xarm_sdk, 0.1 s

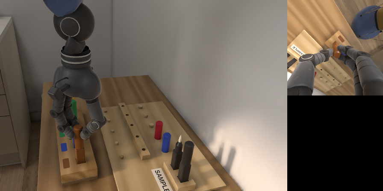R 632 -146 142, -2 3 -100, -87 49 3, 9, tips 0 -15 175, 15 15 176, -15 17 177. Camera 718 -651 517, 11 87 -47, 99 -9 6
arm.set_servo_cartesian([632.2, -146.4, 142.3, 178.1, 0.8, -119.6])
arm.set_gripper_position(52)
arm.move_thumb(0.0, -15.4, 174.7)
arm.move_index(15.2, 15.3, 176.4)
arm.move_middle(-15.2, 17.5, 177.0)

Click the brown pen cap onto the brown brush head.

arm.set_servo_cartesian([630.5, -147.2, 128.5, 178.1, 0.7, -119.6])
arm.set_gripper_position(0)
arm.move_thumb(0.0, 1.9, 166.3)
arm.move_index(15.2, 2.0, 171.0)
arm.move_middle(-15.2, 1.6, 170.9)
